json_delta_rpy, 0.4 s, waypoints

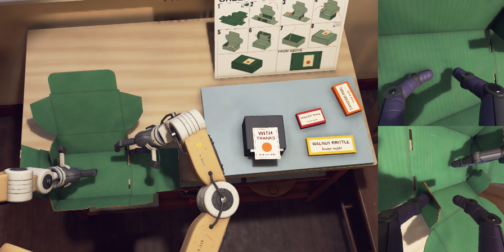R 512 -150 82, -2 71 -71, -4 71 71, 35, tips 0 -26 146, 0 26 147. L 466 -21 22, 34 -36 -87, -9 -93 35, 29, tips 0 26 146, 0 -19 144. Base. Camera 65 -317 1389, 37 -2 -93, -3 -100 1

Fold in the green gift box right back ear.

{"right": {"position": {"x": -1.6, "y": 47.4, "z": -19.1}, "rotation": {"roll": -4.0, "pitch": -1.5, "yaw": 0.3}, "grip": 0.27, "thumb": {"thumb_x": 0.0, "thumb_y": 1.6, "thumb_z": 0.0}, "index": {"index_x": 0.0, "index_y": 0.0, "index_z": -0.5}}, "left": {"position": {"x": -0.8, "y": -0.4, "z": -6.3}, "rotation": {"roll": -0.1, "pitch": 0.4, "yaw": -0.1}, "grip": 0.40, "thumb": {"thumb_x": 0.0, "thumb_y": -0.8, "thumb_z": 0.0}, "index": {"index_x": 0.0, "index_y": -22.4, "index_z": 5.7}}, "base": {"forward": 0.0, "left": 0.1, "turn_left": 0.0}}
